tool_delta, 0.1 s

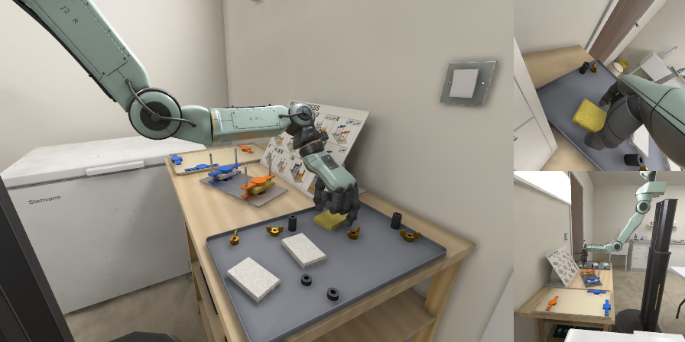R 194 344 554, 0 100 0, 60 0 -80, 47, tips 20 11 149, 20 101 150, 8 53 90, -13 49 80. Base. Camera 373, -1 37 93, 100 2 0

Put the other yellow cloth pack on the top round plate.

R500500505500500500499t500500500i500500500m500500500r500500500 B500500500
